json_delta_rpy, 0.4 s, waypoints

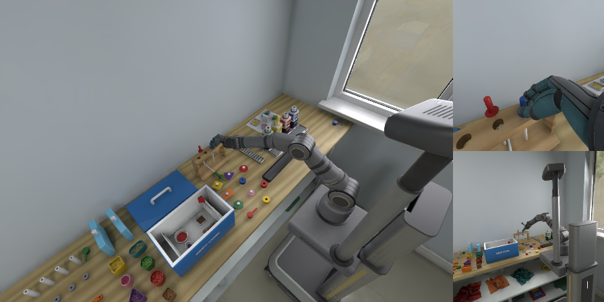R 724 143 169, 51 51 -69, 71 -71 0, 8, tips 13 29 105, 21 49 106, 5 49 105. Base. Camera 13 652 1059, 51 -44 -74, -70 -71 -6

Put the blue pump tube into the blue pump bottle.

{"arm": {"position": {"x": 0.3, "y": -0.7, "z": 67.4}, "grip": 0.00, "thumb": {"thumb_x": 0.0, "thumb_y": 4.9, "thumb_z": -1.7}, "index": {"index_x": -0.3, "index_y": -1.3, "index_z": -0.9}, "middle": {"middle_x": -0.3, "middle_y": -1.9, "middle_z": -0.5}}, "base": {"forward": 0.1, "left": -0.1, "turn_left": 0.0}}
